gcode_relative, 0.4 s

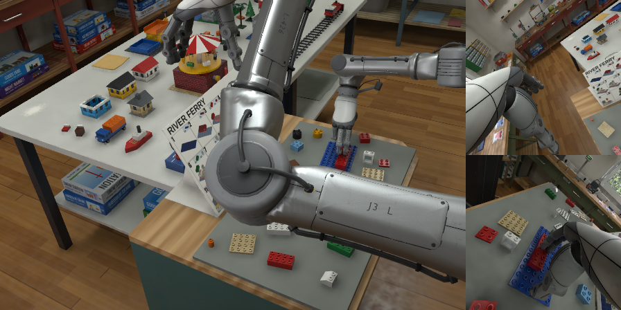R 533 -576 59, 0 -2 -100, -5 100 -2, 76, tips 11 4 134, 25 96 135, 7 96 136, -11 44 72. L 675 -5 598, 0 0 -100, -100 0 0, 104, tips 9 10 133, 25 -112 135, 6 -113 135, -11 -113 131. Base. Camera 293 661 957, 37 -71 -60, -90 -42 -6

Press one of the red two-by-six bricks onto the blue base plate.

T1 G91 G1 X-0.8 Y-0.2 Z9.2 A0.0 B0.0 C0.0 S76.5
T1 M100 (index) 0.6 1.1 -0.1
T1 M100 (middle) -1.0 0.9 -0.2
